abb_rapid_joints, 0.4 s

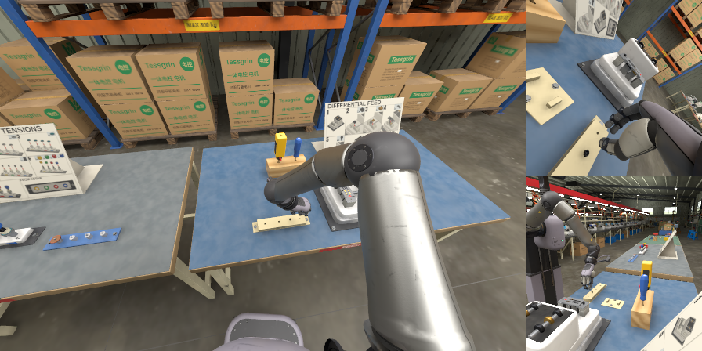R joints 121 2 28 100 -78 -64 156, 480 -109 70, 4 1 -100, 20 -98 0, 14, tips 12 26 104, 20 53 105, 6 53 105, -9 33 55. Torso joints 781. Base. Camera 130 3 653, 67 3 -74, 5 -100 0
MoveAbsJ [121.1,1.8,27.9,100.0,-78.0,-64.2,155.9], vmax, fine, tool0;
g_MoveTo 14.5;
Set_thumb [12.0,26.0,104.3];
Set_index [19.6,52.8,105.0];
Set_middle [5.5,53.3,105.1];
Set_ring [-8.6,33.2,54.9];
Set_torso [781.5];
Set_base [0.0,0.0,0.0];

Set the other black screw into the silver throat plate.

MoveAbsJ [119.2,-1.7,29.0,100.7,-77.5,-63.9,160.2], vmax, fine, tool0;
Set_thumb [12.1,26.4,104.2];
Set_index [19.6,52.2,105.0];
Set_middle [5.5,53.4,105.0];
Set_ring [-8.5,33.2,55.0];
Set_base [0.0,0.1,0.0];
